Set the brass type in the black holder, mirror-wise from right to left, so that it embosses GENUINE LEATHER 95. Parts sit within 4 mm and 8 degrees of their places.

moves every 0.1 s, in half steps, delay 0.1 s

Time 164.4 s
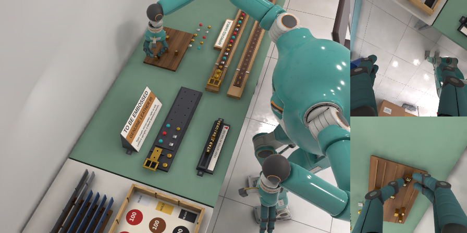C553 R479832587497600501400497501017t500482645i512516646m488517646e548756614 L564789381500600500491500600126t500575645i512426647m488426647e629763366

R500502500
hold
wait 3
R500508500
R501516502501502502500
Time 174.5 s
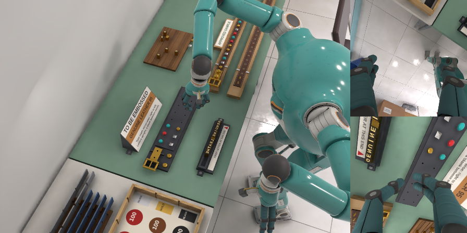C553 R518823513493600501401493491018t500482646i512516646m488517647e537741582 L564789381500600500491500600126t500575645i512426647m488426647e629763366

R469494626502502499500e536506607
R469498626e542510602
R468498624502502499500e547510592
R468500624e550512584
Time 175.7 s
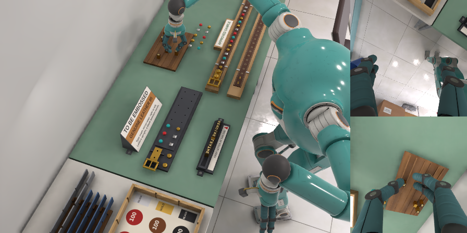C553 R498825595496600501400496495018t500482646i512516646m488517647e565750627 L564789381500600500491500600126t500575645i512426647m488426647e629763366

R470512623
R471516624500500500500
R472516610
R478514586
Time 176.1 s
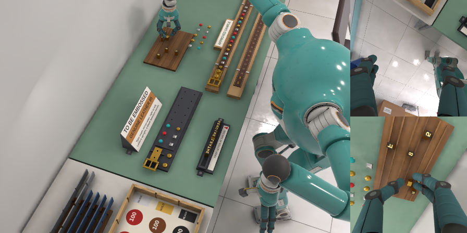C553 R492828619497600501400497496018t500482646i512516646m488517647e567753629 L564789381500600500491500600126t500575645i512426647m488426647e629763366

R485516559503500500500
R492520534
R496518514
R498512504
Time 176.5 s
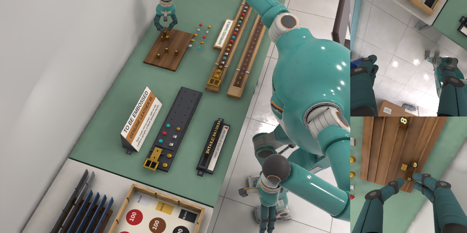C553 R489832630497600501400497496018t500482646i512516646m488517647e564756629 L564789381500600500491500600126t500575645i512426647m488426647e629763366

R500504500500500500500e496492495
R500502500e497494497
hold
hold
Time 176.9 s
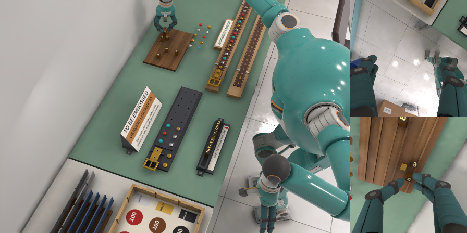C553 R489833630497600501400497496018t500482646i512516646m488517647e563756628 L564789381500600500491500600126t500575645i512426647m488426647e629763366

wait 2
R500504497
R499510496
R499518498
R500520500
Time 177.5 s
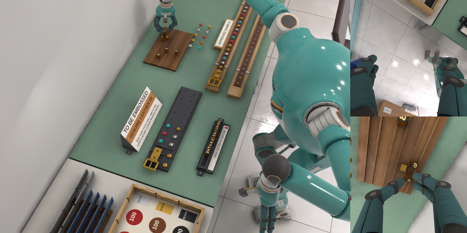C553 R489834630497600501400497496018t500482646i512516646m488517647e563757628 L564789381500600500491500600126t500575645i512426647m488426647e629763366

R500518500
R499514498
hold
hold
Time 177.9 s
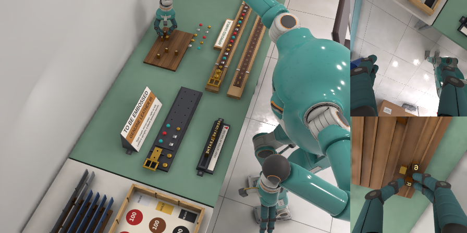C553 R489838630497600501400497496018t500482646i512516646m488517647e562758628 L564789381500600500491500600126t500575645i512426647m488426647e629763366

hold
Rt500505500i500495500m500495500
hold
Rt500503500i500499500m500498500
Rt500504499i500497499m500497499
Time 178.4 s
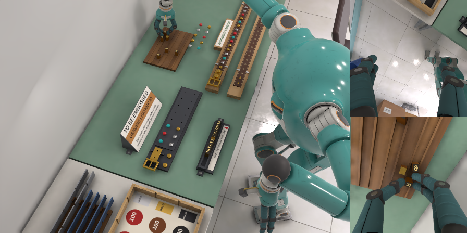C553 R489838630497600501400497496012t500485646i512513647m488514647e562758628 L564789381500600500491500600126t500575645i512426647m488426647e629763366

Rm500497499
Rm500496499
R502500499
Rt500503499i500499500
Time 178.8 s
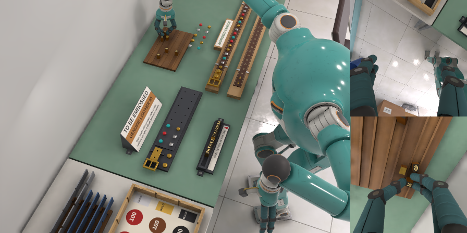C553 R489838630497600501400497496009t500487645i512511646m488514647e562758628 L564789381500600500491500600126t500575645i512426647m488426647e629763366

Ri500499500
R503500500
R503496500i500499500m500496499
R500486500
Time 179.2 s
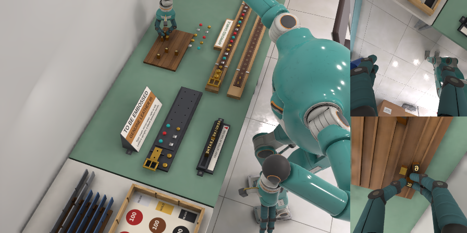C553 R489838630497600501400497496008t500487645i512510646m488514647e563757628 L564789381500600500491500600126t500575645i512426647m488426647e629763366

R500472500
R500458500
R504450483
R510450454
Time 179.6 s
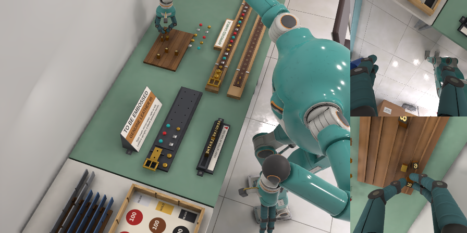C553 R489830629497600501400497496007t500487645i512510646m488514647e565755629 L564789381500600500491500600126t500575645i512426647m488426647e629763366

R518460423
R523474399e510480499
R527486386e502478493
R527490380500498500500
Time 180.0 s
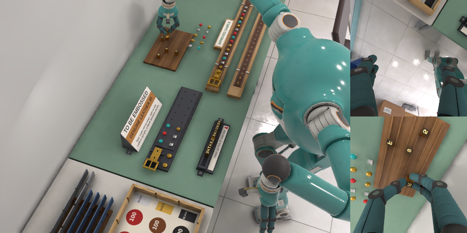C553 R494823611496600502400496496007t500487645i512510646m488514647e567751629 L564789381500600500491500600126t500575645i512426647m488426647e629763366

R527492380
R526492381
R526492378499498498500
R527494380e464484465
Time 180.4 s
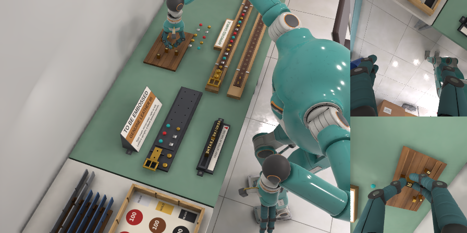C553 R500821585496600502400496495007t500487645i512510646m488514647e562748624 L564789381500600500491500600126t500575645i512426647m488426647e629763366

R527496380e459480456
R527498380e454482447
R527498380498498501500e453482440
R527500380e454482436
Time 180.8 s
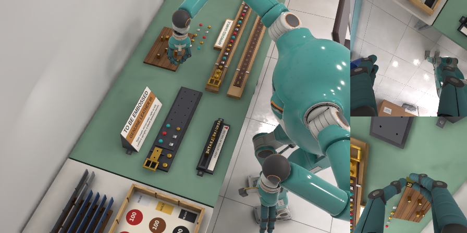C553 R506820558497600502400497494007t500487645i512510646m488514647e552744613 L564789381500600500491500600126t500575645i512426647m488426647e629763366

R527500380499498498500e452484425
R527504380499498498500e453488416
R527502380e457488412
R527502380500498500500
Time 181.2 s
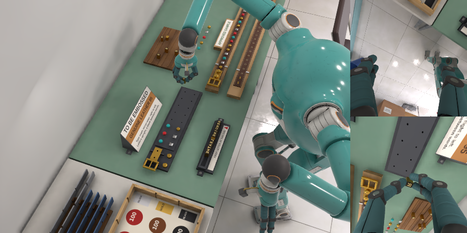C553 R512821532496600502400497492007t500487645i512510646m488514647e541741594 L564789381500600500491500600126t500575645i512426647m488426647e629763366

R529506381
R529510381
R529508381497498500500e480504395
R529510381e489502390
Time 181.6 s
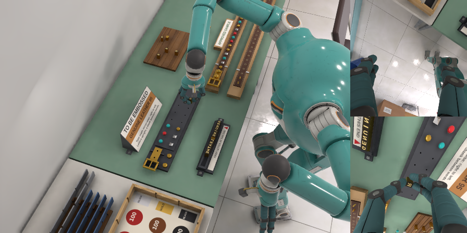C553 R519822506497600503400497491007t500487645i512510646m488514647e535741571 L564789381500600500491500600126t500575645i512426647m488426647e629763366

R527510383498498501500m500495498e496506389
R529512381
R529514381
R527514383
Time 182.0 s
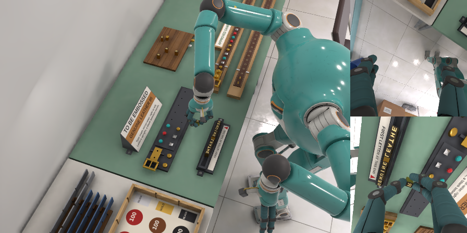C553 R525825480496600502401497490007t500487645i512510646m488513647e535745546 L564789381500600500491500600126t500575645i512426647m488426647e629763366

R525514395e522526401
R522516416500498500500e525522419
R515518441e521518445
R506520468
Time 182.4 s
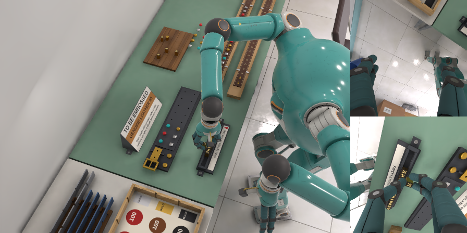C553 R530828459496600503401497489007t500487645i512510646m488513647e540750528 L564789381500600500491500600126t500575645i512426647m488426647e629763366

R501516486
R502514496
R500506500
hold
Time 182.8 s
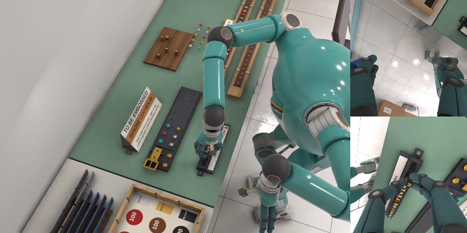C553 R531832456496600502401497489007t500487645i512510646m488513647e540752526 L564789381500600500491500600126t500575645i512426647m488426647e629763366

hold
hold
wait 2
R500508500498498504500
R501514502498498507500
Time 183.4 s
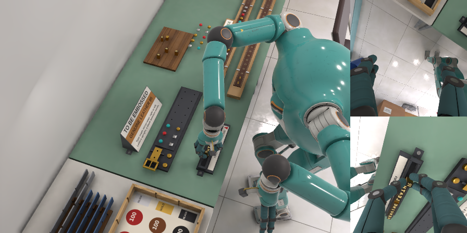C553 R531832456496600502401496489007t500487645i512510646m488513647e540752526 L564789381500600500491500600126t500575645i512426647m488426647e629763366

R503516500
R500512500
R500512500
R500512500
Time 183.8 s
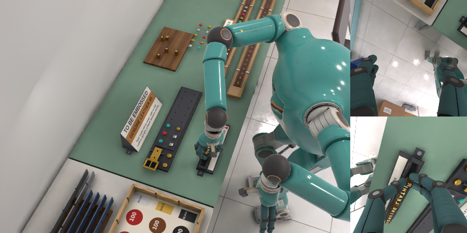C553 R531835456493600501401493488007t500487645i512510646m488513647e540753526 L564789381500600500491500600126t500575645i512426647m488426647e629763366

R500514500
R500514500
R501508502
R501502504
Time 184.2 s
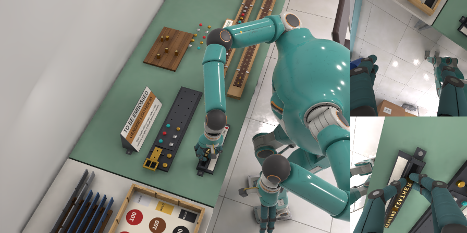C553 R531837456493600501401493488007t500487645i512510646m488513647e540755525 L564789381500600500491500600126t500575645i512426647m488426647e629763366

hold
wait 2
Rt500501500m500497499
Rt500499500m500499500
R498500501t500498500i500502500m500502500
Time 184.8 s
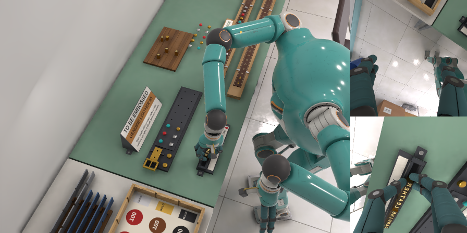C553 R531838456493600501401493488007t500487645i512510646m488513647e539755526 L564789381500600500491500600126t500575645i512426647m488426647e629763366

Rt500497500i500503500m500503500
Rt500497500i500504500m500504500
hold
Rm500501500
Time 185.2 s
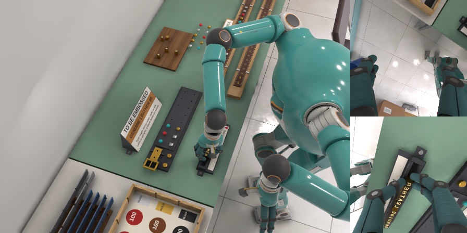C553 R531838456493600501401493488014t500484645i512512646m488517647e539755526 L564789381500600500491500600126t500575645i512426647m488426647e629763366

Rt500499500i500503501
hold
R499500498i500503501
R497496500i500502500
R500488500
R500472503500498500500
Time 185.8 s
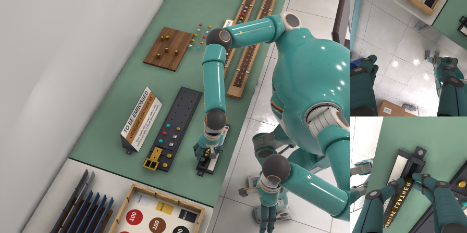C553 R530837456493600501401493488017t500483646i512516647m488517647e539754526 L564789381500600500491500600126t500575645i512426647m488426647e629763366

R498458507500496500500
R494456527500492500500
R486466560500486500500e483466560
R479476591502482499500e479464588
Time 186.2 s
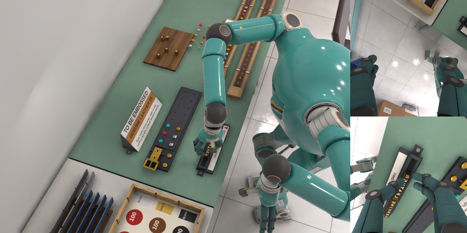C553 R530830459493600501401493485017t500483646i512517646m488517647e539750530 L564789381500600500491500600126t500575645i512426647m488426647e629763366

R473482612502478499500e476474606
R471488619502474499500e480484616
R471488621502470499500e490486618
R472490623503470497500e498492619
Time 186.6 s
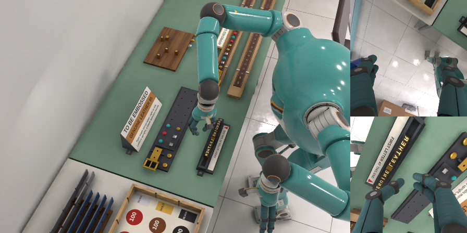C553 R524825485493600500406494466017t500483646i512517646m488517647e534743559 L564789381500600500491500600126t500575645i512426647m488426647e629763366

R471492621503468497500e505500618
R471494621502466499500e515502617
R472494623502464499500e524506615
R472496623502464499500e531508608
